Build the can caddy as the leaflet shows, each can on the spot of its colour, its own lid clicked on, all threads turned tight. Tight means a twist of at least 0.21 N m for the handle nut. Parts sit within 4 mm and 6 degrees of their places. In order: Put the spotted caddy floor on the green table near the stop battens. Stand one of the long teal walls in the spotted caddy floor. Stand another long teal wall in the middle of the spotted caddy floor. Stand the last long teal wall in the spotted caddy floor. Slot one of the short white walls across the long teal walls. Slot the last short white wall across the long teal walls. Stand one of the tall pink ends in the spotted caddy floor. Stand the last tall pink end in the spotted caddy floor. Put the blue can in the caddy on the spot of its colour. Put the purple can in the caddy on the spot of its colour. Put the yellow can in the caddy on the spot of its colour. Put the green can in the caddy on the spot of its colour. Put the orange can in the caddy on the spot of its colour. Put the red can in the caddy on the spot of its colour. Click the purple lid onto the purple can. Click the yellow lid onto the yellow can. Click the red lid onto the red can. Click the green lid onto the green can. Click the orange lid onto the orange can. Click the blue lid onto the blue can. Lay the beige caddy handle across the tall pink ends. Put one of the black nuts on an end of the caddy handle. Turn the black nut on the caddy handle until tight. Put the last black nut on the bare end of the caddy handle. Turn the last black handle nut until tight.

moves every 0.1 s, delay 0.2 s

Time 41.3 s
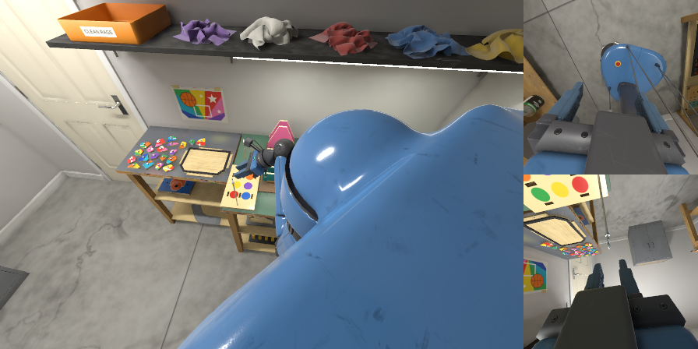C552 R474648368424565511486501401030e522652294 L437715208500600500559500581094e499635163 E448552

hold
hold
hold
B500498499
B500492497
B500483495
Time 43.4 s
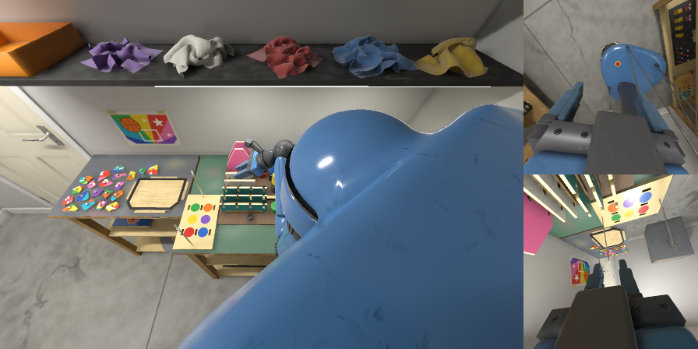C552 R474649368424564511486500401030e521651292 L436716207500600499559501581094e497635161 E448552

hold
hold
hold
hold
hold
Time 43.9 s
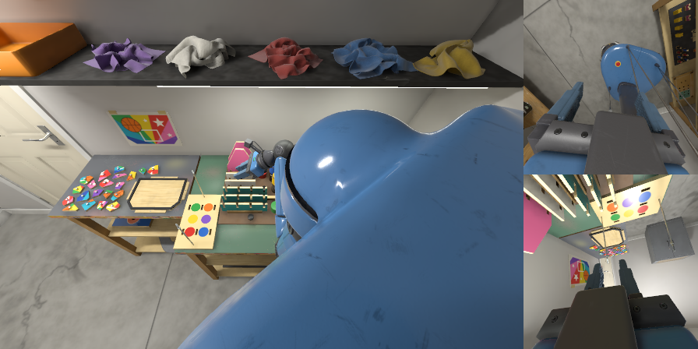C552 R474648368424565511486501401030e522651294 L437716208500600500559500581094e499635163 E448552

hold
hold
E509503
E532509
E561516
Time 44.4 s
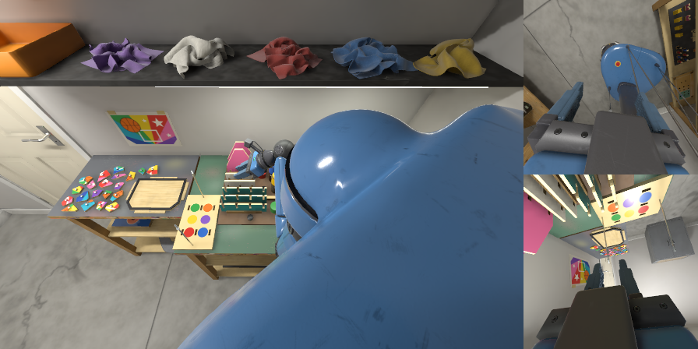C552 R474648368424565511486501401030e522651293 L437716208500600500559500581094e499635163 E448552

E580521
E580521
E559515
hold
hold
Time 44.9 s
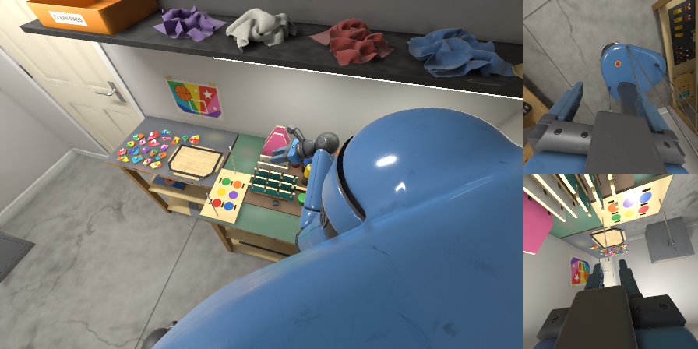C557 R522646370432564536454500411030e542649283 L433714231500600500582500557094e476633168 E468557

hold
hold
hold
hold
R499509499499500498500
R498520497498499496500
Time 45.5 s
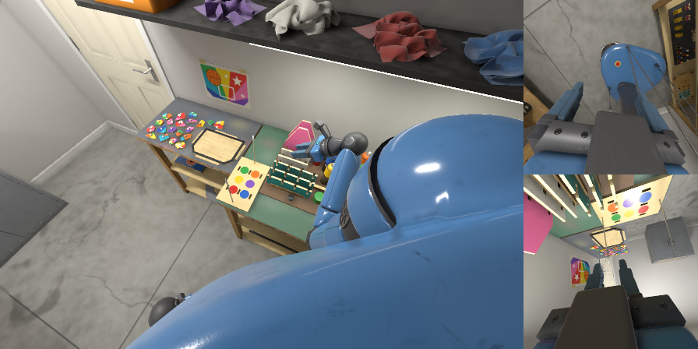C558 R533646368435564541447500415030e546649280 L433714236500600500587500550094e472632170 E472558

R498526496495498492500
R499528495493498488500
R500530495492498486500
R500530495491498485500
R500529495491498484500
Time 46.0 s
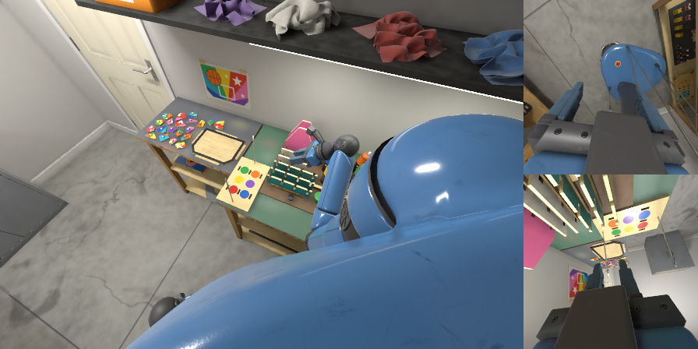C558 R532657366443574534449501414030e545649278 L433714237500600500587500550094e472632170 E472558

R500529495491497483500
R501529495491497483500
R501529495492498484500
R501528495492498484500
R502528495492497484500
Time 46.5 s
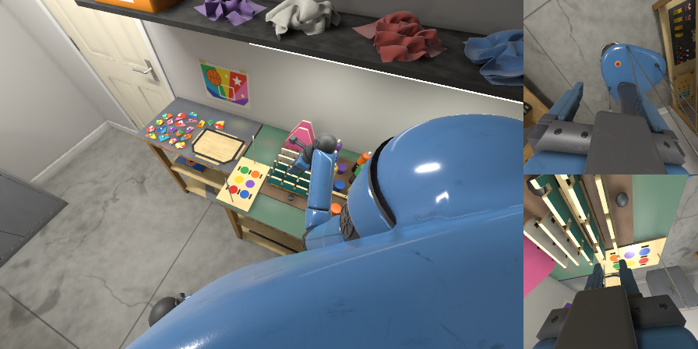C558 R533674364468593517454500411030e542649280 L433714237500600500587500550094e472632170 E472558

R502528496493497485500
R501527496494498486500
R501523498496499491500
R501518499498500496500
R500510499
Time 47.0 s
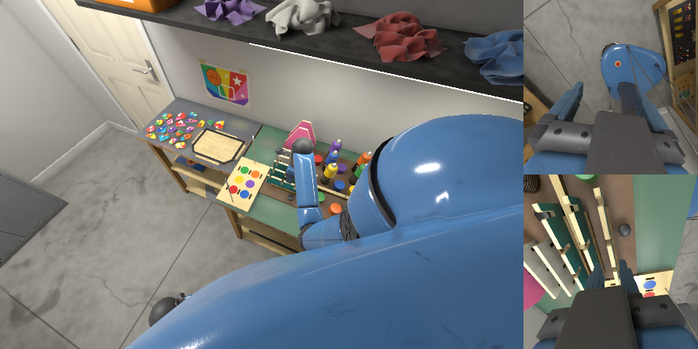C558 R533690361496600502458500409030e540648282 L433714237500600500587500550094e472632170 E472558

hold
R500499500500500500500
hold
R500501500
R499509500500499500500
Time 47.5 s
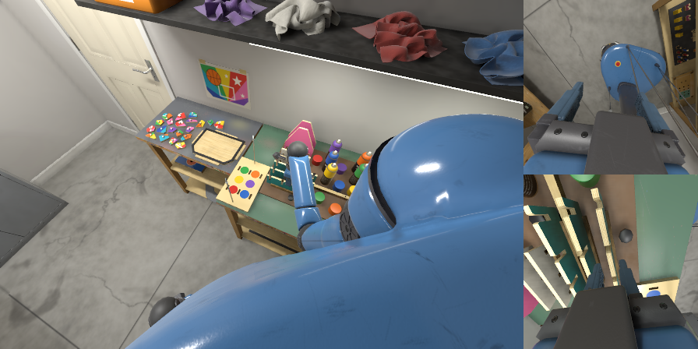C558 R533695361500600500458500409030e539648282 L433714237500600500587500550094e472632170 E472558

R499516499
R500519499
R500517500
R500510500
hold
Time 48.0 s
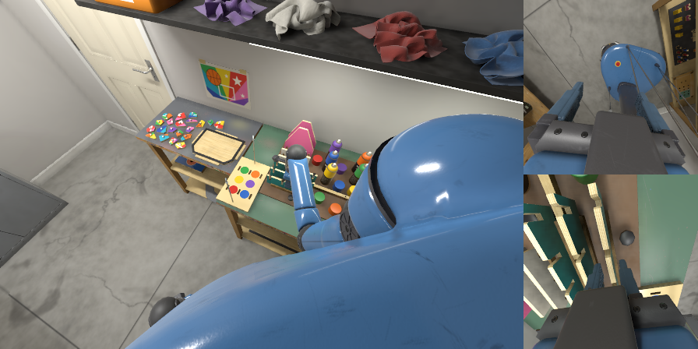C558 R533701361500600500459500409030e540649281 L433714237500600500587500550094e472632170 E472558

R500500500
R500500500500500500470
hold
hold
hold
hold
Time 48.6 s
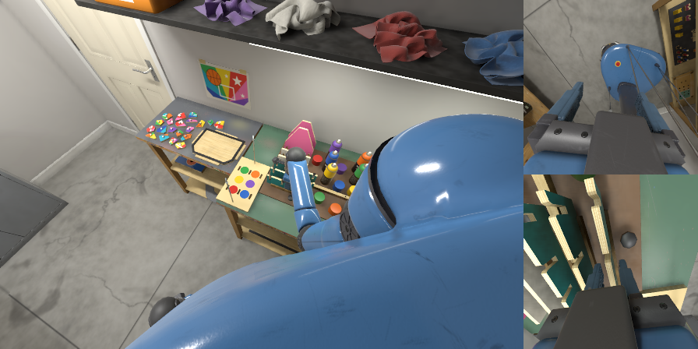C558 R533704361500600500459500409022e540649281 L433714237500600500587500550094e472632170 E472558

hold
hold
hold
R500491500
R500481500
R499472500500498500500
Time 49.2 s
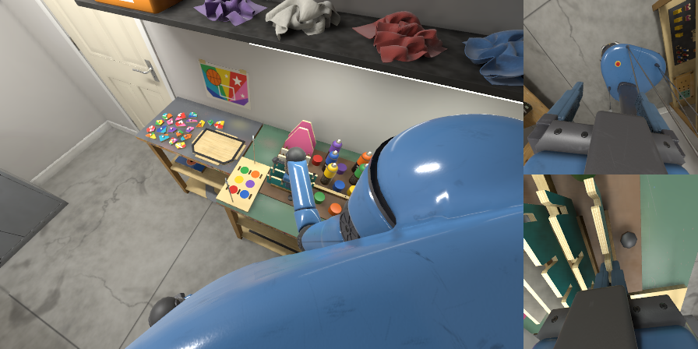C558 R533703361500600500459500409008e540649281 L433714237500600500587500550094e472632170 E472558

R496468500501495500500
R488473501501491500500
R481482502501486499500
R479487503501483499500
R479490503501483500500
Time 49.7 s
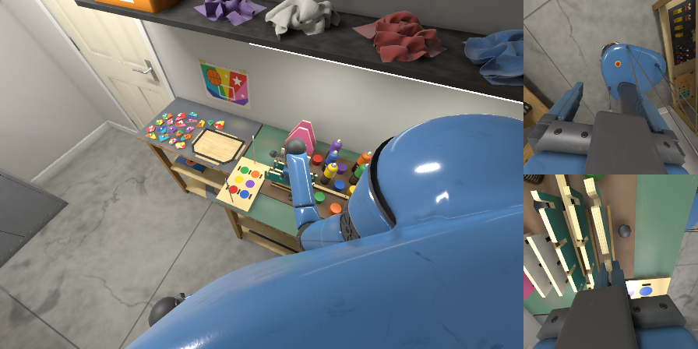C558 R528689361501600502472502404008e538648284 L433714237500600500587500550094e472632170 E472558

R479491503501482500500
R479490503502482500500
R479490503502482500500
R479491502501482501500
R479491503501482501500
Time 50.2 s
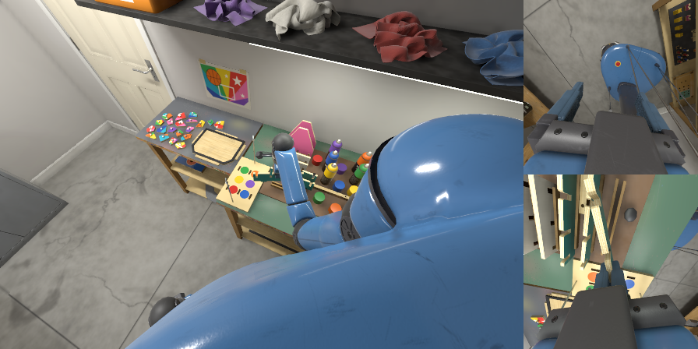C558 R518684363500600504503504400008e536648286 L433714236500600500587500550094e472632170 E472558

R479491503502482500500
R478491503502482501500
R478492503501482501500
R478494502501482501500
R478496502501482501500
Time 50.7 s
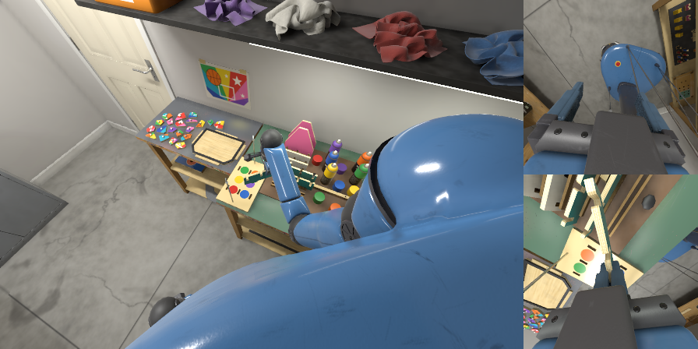C558 R506679365497600507538507408008e533647289 L433714236500600500587500550094e472632170 E472558

R478501503501482501500
R480506503502482501500
R487514501502482502500
R493519500501482502500
R497521500501482501500
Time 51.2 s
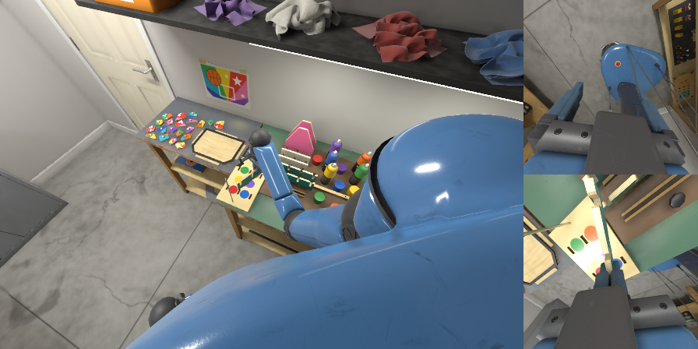C558 R494680366493599508567510427008e529645292 L433714236500600500587500550094e472632170 E472558

R499523500501482501500
R500526499501484502500
R500527499501486502500
R500524500500491501500
R500518500500496500500
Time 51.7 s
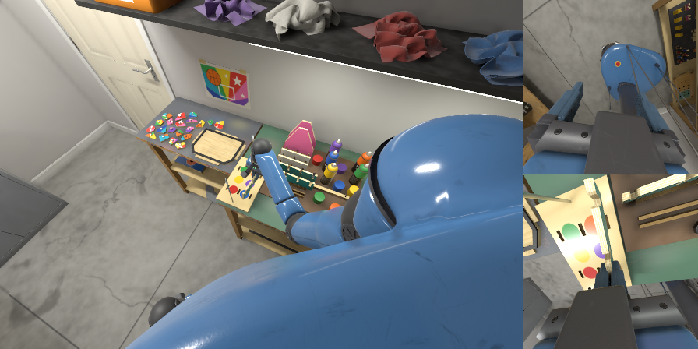C558 R493695366488599506589514456008e531646289 L433714237500600500587500550094e472632170 E472558

R500509500
hold
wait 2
R500500500
R500501499
R501503499
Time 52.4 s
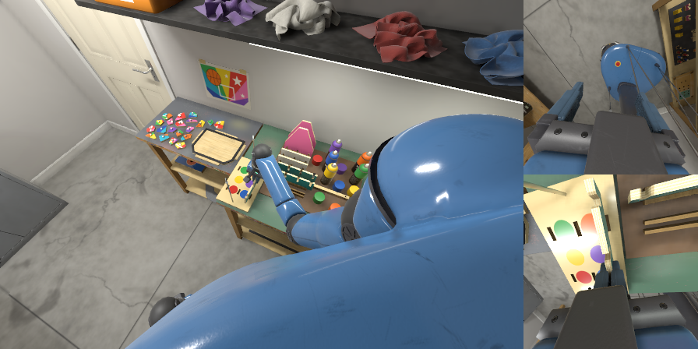C558 R493700366487599506590514459008e531646289 L433714237500600500587500550094e472632170 E472558

R501504498500499500500
R501505499
R500504500
R501503501
R501503501
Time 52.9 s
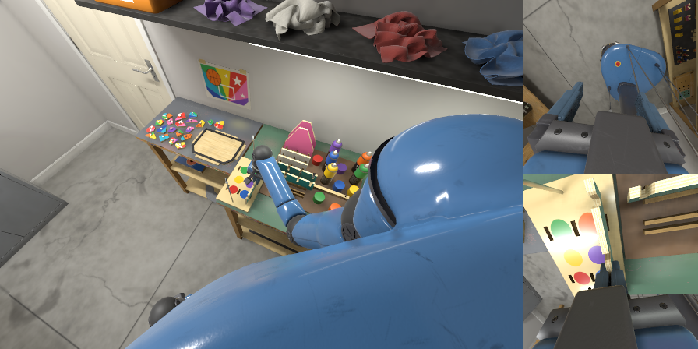C558 R493702366487599506590514460008e531647289 L433714237500600500587500550094e472632170 E472558

R501502502
R501502502
R501502501499500498500
R501502500498500495500
R500502500497500493500
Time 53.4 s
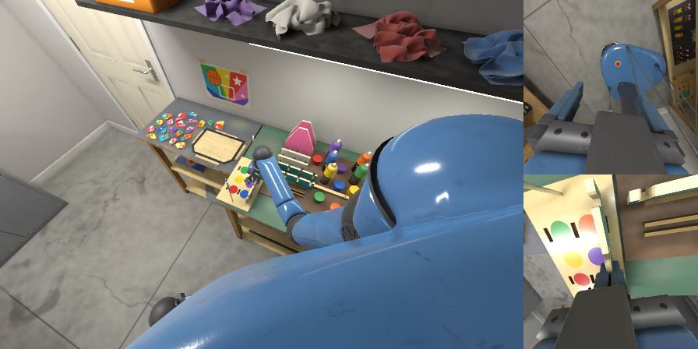C558 R493703367487599506590514460008e531646290 L433714237500600500587500550094e472632171 E472558

R499502500497500493500
R498503500497500494500
R499504500497500495500
R499503501
R499504500500500499500
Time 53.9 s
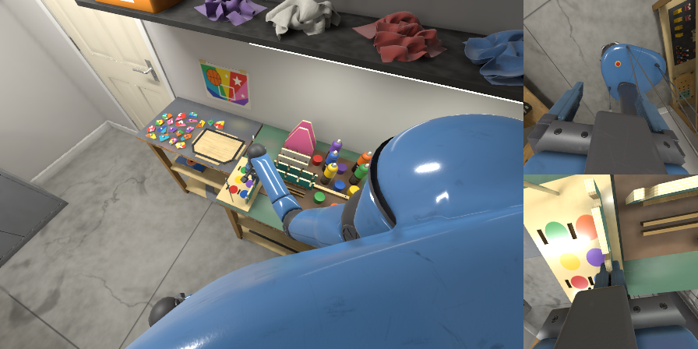C558 R493704366498600501591502459008e528644294 L434714237500600500587500550094e472632170 E472558

hold
hold
hold
hold
R500501500500500500512
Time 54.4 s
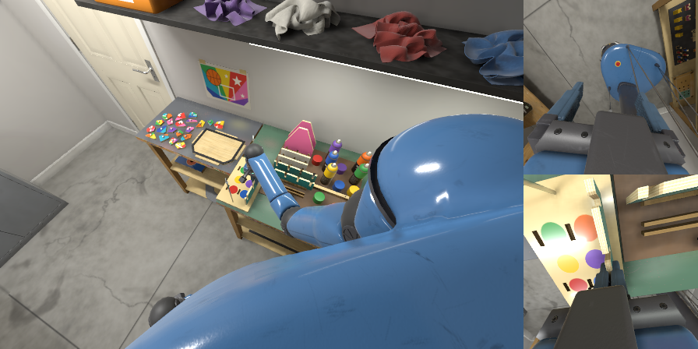C558 R492705367500600500591500459008e527644295 L433714237500600500587500550094e472632171 E472558

hold
hold
hold
hold
hold
R500495500
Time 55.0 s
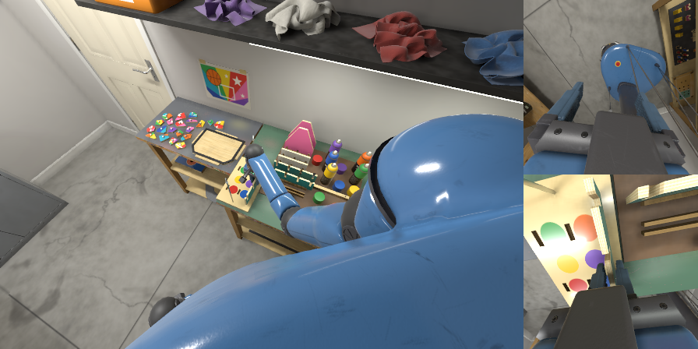C558 R492705367500600500591500459020e527644295 L433714237500600500587500550094e472632170 E472558

R500486500
R501476500500498500500
R504468500500495500500
R508469501500491500500
R513477501500486500500
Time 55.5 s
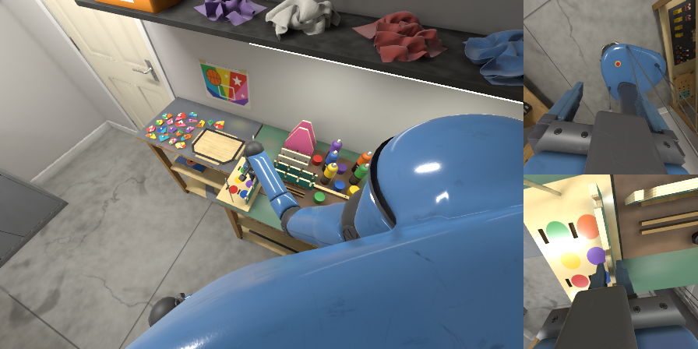C558 R492699367500600500592500460020e527644295 L433714237500600500587500550094e472632170 E472558

R516485502500483500509
R517490502499482499500
R516493502499482499500
R517495503500483500500
R518497502500483500500
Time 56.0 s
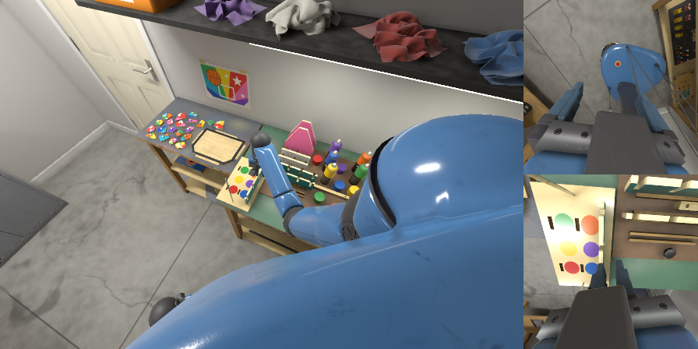C558 R500687367500600500599500489020e529644295 L433714237500600500587500550094e472632170 E472558

R518498502500483500500
R518499502500482500500
R518500502500482500500
R518500502500483500500
R518500502500483499500
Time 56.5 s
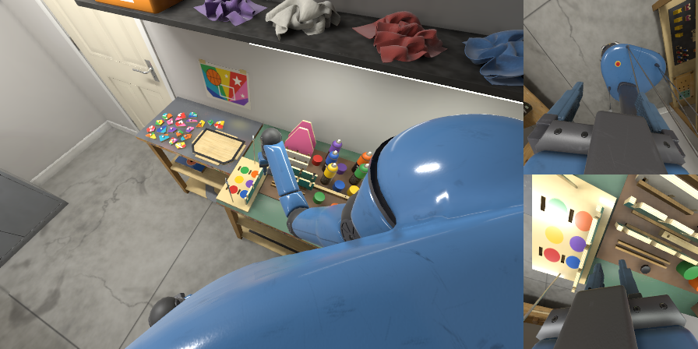C558 R509686368500600500598500520029e532645294 L433714237500600500587500550094e472632170 E472558

R518501502500482499500
R518501502500482500500
R518501502500483500500
R518502502500483500500
R518502503500482500500
